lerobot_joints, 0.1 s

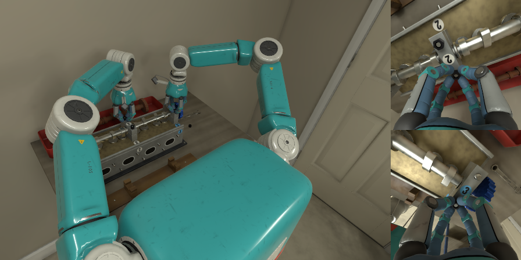R joints 123 63 -105 101 120 -79 155, 464 -224 165, 0 0 -100, -21 -98 0, 10, tips 0 -12 123, 12 0 123, 0 12 123, -12 0 123. L joints 118 14 -91 47 -60 90 164, 525 -37 166, 1 0 -100, -33 95 0, 14, tips 0 14 124, 13 0 124, 0 -13 124, -14 0 123. Torso joints 336. Base. Camera -132 300 732, 52 -57 -64, -66 -74 12
{"right_j1.pos": 122.8, "right_j2.pos": 63.4, "right_j3.pos": -105.2, "right_j4.pos": 100.7, "right_j5.pos": 120.3, "right_j6.pos": -78.7, "right_j7.pos": 155.1, "right_grip.pos": 8, "right_thumb_x.pos": 0.0, "right_thumb_y.pos": -11.7, "right_thumb_z.pos": 122.8, "right_index_x.pos": 12.0, "right_index_y.pos": 0.0, "right_index_z.pos": 123.1, "right_middle_x.pos": 0.0, "right_middle_y.pos": 11.6, "right_middle_z.pos": 123.5, "right_ring_x.pos": -11.8, "right_ring_y.pos": 0.0, "right_ring_z.pos": 123.1, "left_j1.pos": 118.3, "left_j2.pos": 13.6, "left_j3.pos": -91.4, "left_j4.pos": 46.7, "left_j5.pos": -60.3, "left_j6.pos": 90.2, "left_j7.pos": 164.1, "left_grip.pos": 11, "left_thumb_x.pos": 0.0, "left_thumb_y.pos": 14.0, "left_thumb_z.pos": 123.6, "left_index_x.pos": 13.5, "left_index_y.pos": 0.0, "left_index_z.pos": 123.8, "left_middle_x.pos": 0.0, "left_middle_y.pos": -13.1, "left_middle_z.pos": 123.8, "left_ring_x.pos": -14.1, "left_ring_y.pos": 0.0, "left_ring_z.pos": 123.3, "t1.pos": 335.5, "forward.pos": 0.0, "left.pos": 0.0, "turn_left.pos": 0.0}

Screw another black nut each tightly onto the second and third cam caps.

{"right_j1.pos": 122.3, "right_j2.pos": 63.4, "right_j3.pos": -104.3, "right_j4.pos": 100.6, "right_j5.pos": 120.1, "right_j6.pos": -79.3, "right_j7.pos": 151.1, "right_grip.pos": 11, "right_thumb_x.pos": 0.0, "right_thumb_y.pos": -14.2, "right_thumb_z.pos": 122.8, "right_index_x.pos": 14.5, "right_index_y.pos": 0.0, "right_index_z.pos": 123.2, "right_middle_x.pos": 0.0, "right_middle_y.pos": 14.2, "right_middle_z.pos": 123.5, "right_ring_x.pos": -14.3, "right_ring_y.pos": 0.0, "right_ring_z.pos": 123.1, "left_j1.pos": 118.1, "left_j2.pos": 13.5, "left_j3.pos": -90.9, "left_j4.pos": 46.3, "left_j5.pos": -60.8, "left_j6.pos": 90.5, "left_j7.pos": 159.7, "left_grip.pos": 0, "left_thumb_x.pos": 0.0, "left_thumb_y.pos": 8.0, "left_thumb_z.pos": 123.0, "left_index_x.pos": 9.8, "left_index_y.pos": 0.0, "left_index_z.pos": 123.6, "left_middle_x.pos": 0.0, "left_middle_y.pos": -9.4, "left_middle_z.pos": 123.6, "left_ring_x.pos": -8.8, "left_ring_y.pos": 0.0, "left_ring_z.pos": 122.9, "t1.pos": 335.6, "forward.pos": 0.0, "left.pos": 0.0, "turn_left.pos": 0.0}
